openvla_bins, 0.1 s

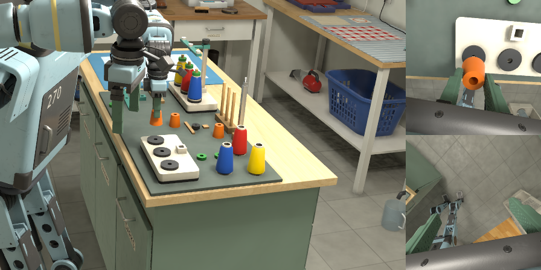R -160 -39 1244, -8 90 42, -17 41 -90, 110. L -154 -78 1972, -7 90 42, 17 43 -89, 34. Base. Camera 936, 8 -90 -42

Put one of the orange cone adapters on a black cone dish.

128 128 128 128 128 128 255 127 138 133 128 128 128 0 128 128 128
